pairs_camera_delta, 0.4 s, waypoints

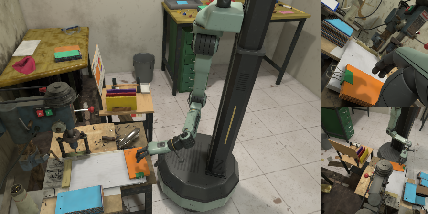R -72 305 1315, -44 70 56, -90 -34 -28, 87, tips 20 5 149, 30 110 150, 8 112 150, -13 48 80. Base. Camera 1561, 3 -79 -62

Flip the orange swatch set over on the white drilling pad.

position x=+9 y=-22 z=+41 rotation rx=-0.6 ry=-6.4 rz=+8.7 grip=-31 thumb thumb_x=-1 thumb_y=+16 thumb_z=+0 index index_x=+0 index_y=-16 index_z=+0 middle middle_x=+0 middle_y=-18 middle_z=+0 ring ring_x=+0 ring_y=+0 ring_z=+0
